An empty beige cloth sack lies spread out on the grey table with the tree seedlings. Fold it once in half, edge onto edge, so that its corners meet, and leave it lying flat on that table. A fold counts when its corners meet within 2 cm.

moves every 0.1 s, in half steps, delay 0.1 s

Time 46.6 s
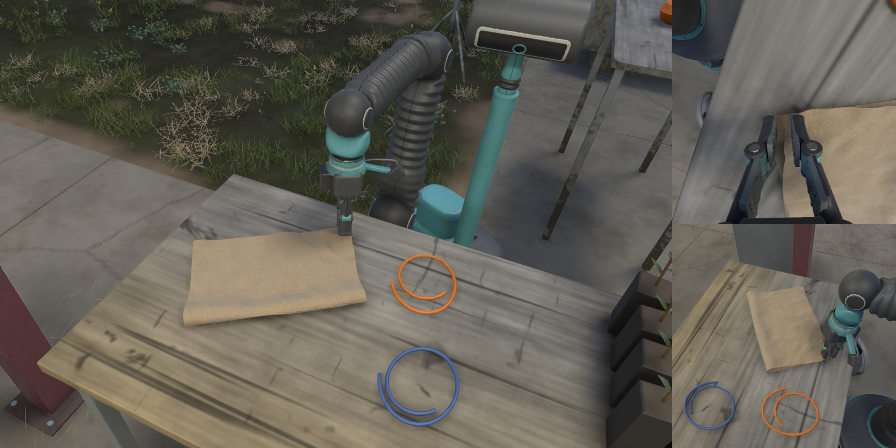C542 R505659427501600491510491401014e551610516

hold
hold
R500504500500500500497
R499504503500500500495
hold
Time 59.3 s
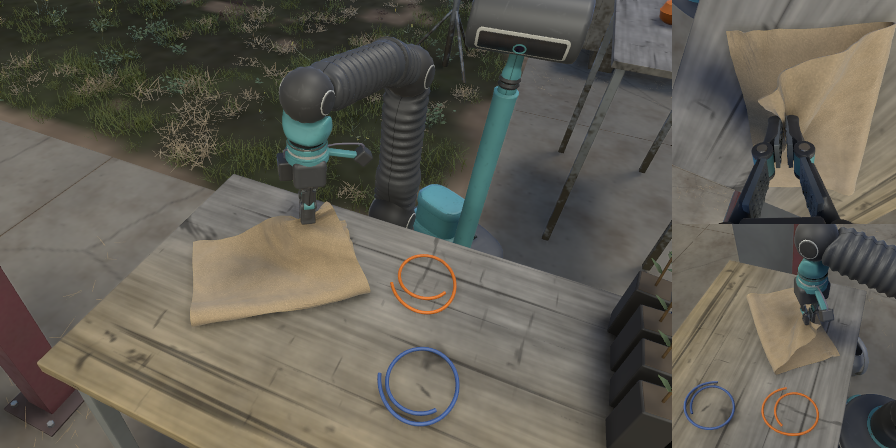C542 R488640414500600503519503402003e537608491

R496490512496518501500
R495492511497518499500
R497494507497514499500
R498498504
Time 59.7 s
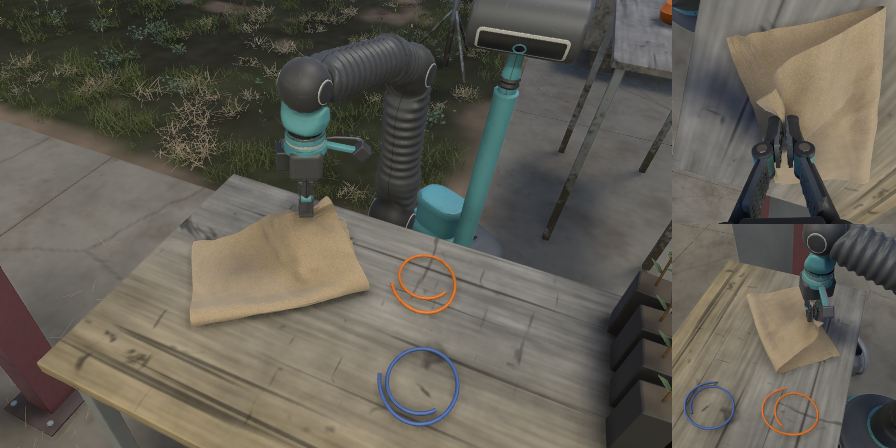C542 R487638416500600501507501400003e538608493

hold
R500500500500502500500
hold
hold
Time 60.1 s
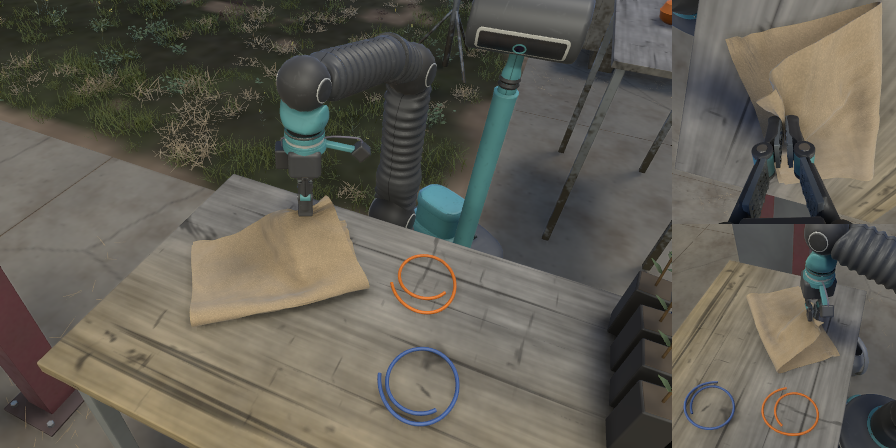C542 R487638416500600500505500400003e538608493

hold
R497496507500498500500
R496492512500494500500
R494488516500492500500
R494488513500494500500
